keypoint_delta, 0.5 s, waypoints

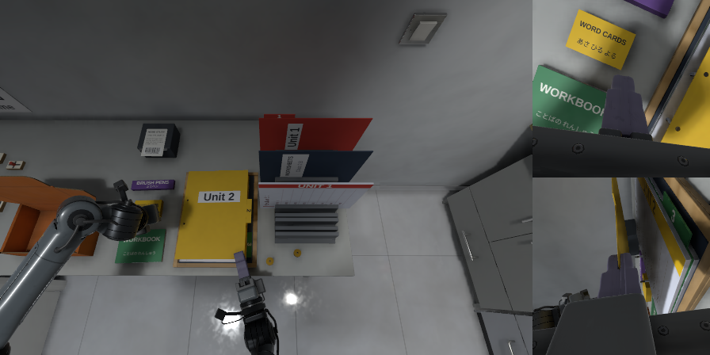R -79 771 91, -30 5 95, 7 100 -4, 1. L -353 738 211, -16 92 35, 96 7 26, 0. Base. Head 0 66. Camera 844, 0 91 41, 100 0 0

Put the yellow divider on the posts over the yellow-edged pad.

R501508499499505501498496501 L501500500504500502495500500 B500500500
